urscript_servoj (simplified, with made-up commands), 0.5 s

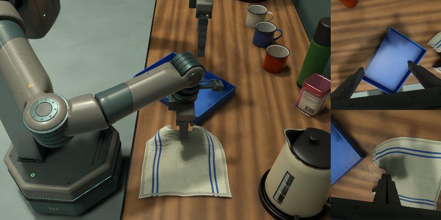R joints 66 55 -62 92 -100 96 30, 626 -399 851, 0 7 -100, 5 -100 -7, 3. L joints 95 -4 -83 61 92 -98 66, 666 -113 995, 0 0 -100, 0 -100 0, 128. Torso joints 652. Camera 633 -1077 1624, -6 71 -70, 100 8 0
right: servoj([1.1579, 0.9535, -1.0867, 1.6053, -1.7427, 1.6760, 0.5321])
right: rq_move(250)
left: servoj([1.6632, -0.0658, -1.4573, 1.0700, 1.5989, -1.7081, 1.1446])
left: rq_move(0)
set_torso([0.652])

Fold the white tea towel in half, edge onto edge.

right: servoj([1.1515, 0.9352, -1.0788, 1.6179, -1.7282, 1.6698, 0.5782])
right: rq_move(249)
